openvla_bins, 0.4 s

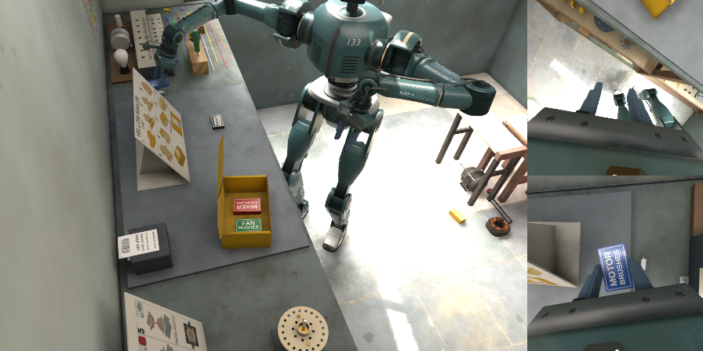R -431 -385 1737, -40 75 52, -46 -66 59, 46. L 258 -113 1371, -23 75 62, -58 -62 53, 44. Base. Camera 1148, 2 -67 -74

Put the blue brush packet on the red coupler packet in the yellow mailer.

216 119 119 128 115 114 84 128 128 128 128 128 128 102 128 128 128
